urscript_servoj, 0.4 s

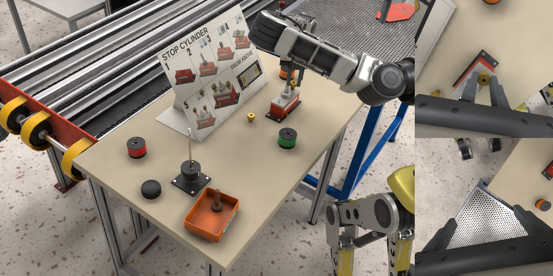R joints 120 19 -93 90 -62 97 -107, 401 -32 1092, 0 0 -100, 0 100 0, 110. L joints -52 121 40 115 101 -68 -155, 390 292 891, 0 0 -100, -36 -93 0, 23. Torso joints 362. Base. Camera -681 773 1699, 72 -12 -68, -17 -99 0
servoj([2.0916, 0.3275, -1.6172, 1.5783, -1.0748, 1.6866, -1.8724]) # right
rq_move(0) # right
servoj([-0.9103, 2.1157, 0.6985, 2.0055, 1.7643, -1.1868, -2.7127]) # left
rq_move(201) # left
set_torso([0.362])
set_base([0.000, 0.000, 0.0000])

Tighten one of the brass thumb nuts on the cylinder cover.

servoj([-0.9024, 2.1254, 0.6813, 2.0021, 1.7718, -1.1726, -2.5109]) # left
rq_move(166) # left
set_base([0.000, 0.000, 0.0003])
